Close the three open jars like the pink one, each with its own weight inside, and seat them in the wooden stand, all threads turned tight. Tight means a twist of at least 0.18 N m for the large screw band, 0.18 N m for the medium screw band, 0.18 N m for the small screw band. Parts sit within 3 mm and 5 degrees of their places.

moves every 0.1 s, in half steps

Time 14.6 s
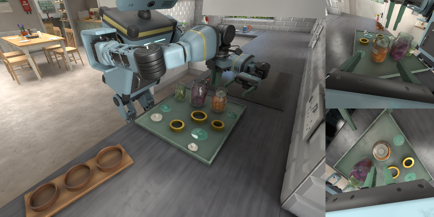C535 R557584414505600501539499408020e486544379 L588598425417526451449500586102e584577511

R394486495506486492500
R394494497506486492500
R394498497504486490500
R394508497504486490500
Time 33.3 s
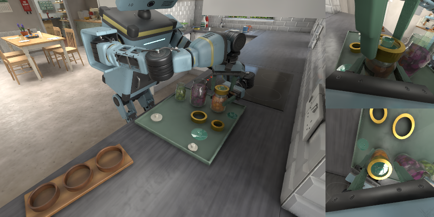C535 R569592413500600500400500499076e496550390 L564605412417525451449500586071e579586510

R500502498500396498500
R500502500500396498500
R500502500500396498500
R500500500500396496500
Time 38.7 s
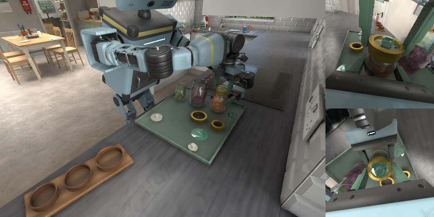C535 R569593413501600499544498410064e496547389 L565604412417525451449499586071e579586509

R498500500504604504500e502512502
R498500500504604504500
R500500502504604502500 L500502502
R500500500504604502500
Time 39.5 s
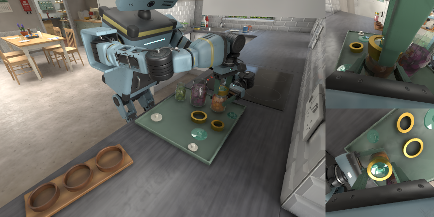C535 R568593413500600499410499457064e496550390 L564605412417526451449500586071e579586509

R500500500502604500500
R500500500500604500500
R500500498500604502500
R500500498500604502500
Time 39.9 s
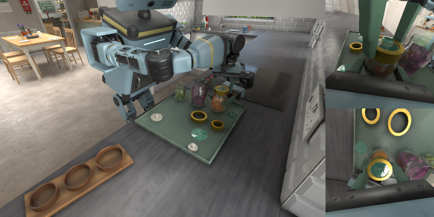C535 R568593414500600500405500533064e496551390 L564605412416525451450500586071e579586509

R500500498500608502500
R502500498500586502500
R502500498502544502500
hold
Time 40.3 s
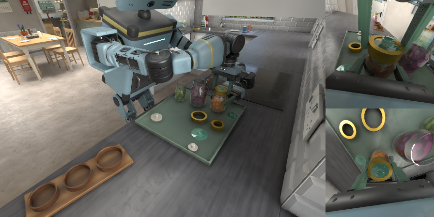C535 R568593413500600500437500578065e496551390 L564604412416525453451499587071e579586508

R502500498500506500500
hold
R502500498500504500490 L500502498498496498539
hold
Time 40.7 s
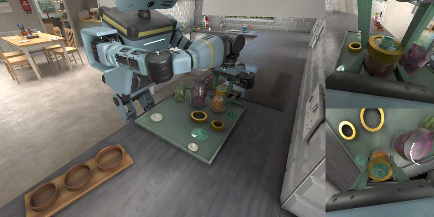C535 R568593413500600500439500579064e496551390 L564605412416525452450500587081e579586509

hold
hold
hold
hold
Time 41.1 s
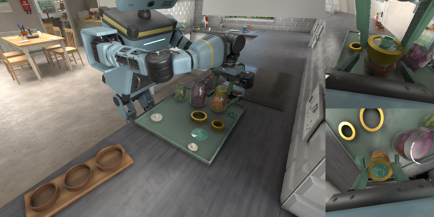C535 R568593413500600500439500579064e496551390 L564605412417526451449500586110e579587510

L508496504
L523492513
R498490494498498500500 L541486524
R493474484500494500500 L556482535
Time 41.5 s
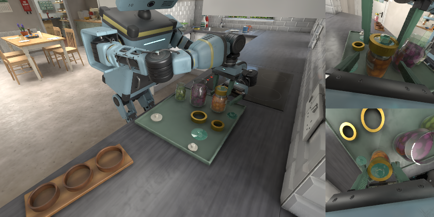C535 R568592412500600500438500579064e496551389 L571603416417526451449500586110e580585511

R475460469500486498500 L544478550502504500500
R450460454500476498500 L509474566502508500500
R426464455500470500500e435466433 L479474573500512500500
R407468474500468500500e423458430 L463476570500514500500e515500567
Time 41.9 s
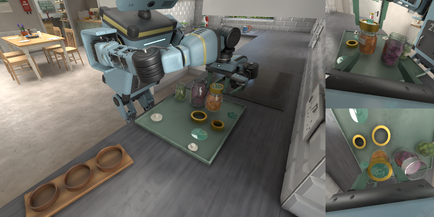C535 R556585403500600500425500566064e487546379 L572597430414526456455500589110e584584521

R399474481500468500500e419464436 L463480558500512500500
R399486475500468500500e413472442 L472486543500510502500
R404492460500470500500e410486448 L483492525
R410498446500470500500e410502454 L492498510
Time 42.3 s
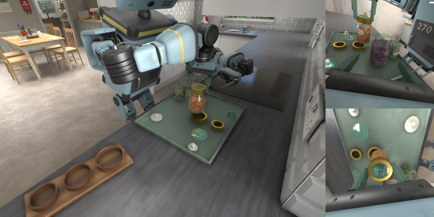C535 R537583398500600500413500549064e468541366 L567594438412526461460500591110e585583530

R415502438500470500500e408508460 L498500502
R417504436500470500500e405510466
R417502438500470500500e403508474
R417502438500470500500e401510479
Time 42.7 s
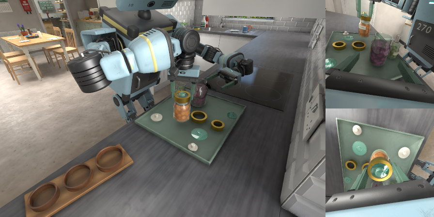C535 R516584383500600500403500524064e446543358 L567594438411526461460500592110e585584531

R417500438500470500500e399508485
R415504438500470500500e404506494
R417502436498470500500
R417502436498470500500
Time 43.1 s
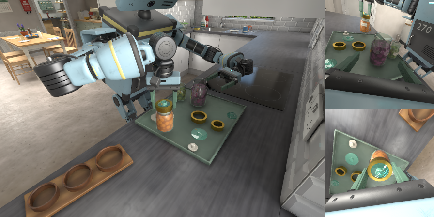C535 R497585369500600500400500501064e424545357 L567594438411525461460500592110e585583531

R417502438500470500500
R417502438500470500500
R421490438500470500500
R427468441500468500500
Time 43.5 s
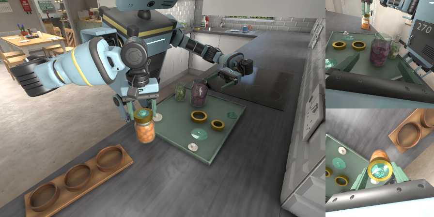C535 R478584355500600500402500478064e405547360 L567594438411526461460500592110e585583531

R427462441500468498500
R423474440498468498500
R417486440498470500500
R417494440500470500500
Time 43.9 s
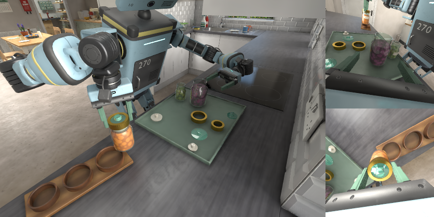C535 R461580342500600500410500456064e392546365 L567594438411525461460500592110e585583531

R417496438500470500500
R417496438498470500500
R419496440498470500500
R421496440500472500500
